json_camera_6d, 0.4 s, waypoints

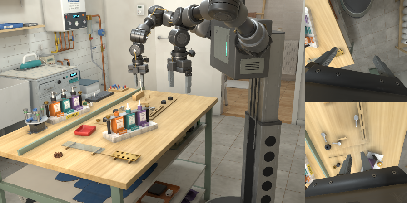R -79 -101 1978, 5 95 31, 92 7 -38, 28. L 113 -60 1412, 3 95 30, 53 24 -82, 110. Base. Camera 709, -3 -95 -30
{"right": {"position": [-0.079, -0.101, 1.978], "rotation": [0.387, -0.302, 0.871, 0.921, 0.074, -0.383], "gripper": 0.028}, "left": {"position": [0.113, -0.060, 1.412], "rotation": [0.850, -0.183, 0.493, 0.525, 0.243, -0.816], "gripper": 0.110}, "base": [0.000, 0.000, 0.000]}

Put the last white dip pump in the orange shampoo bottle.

{"right": {"position": [-0.081, -0.148, 2.142], "rotation": [0.386, -0.300, 0.872, 0.921, 0.081, -0.380], "gripper": 0.028}, "left": {"position": [0.113, -0.061, 1.412], "rotation": [0.850, -0.183, 0.493, 0.525, 0.242, -0.816], "gripper": 0.110}, "base": [0.000, 0.000, 0.000]}
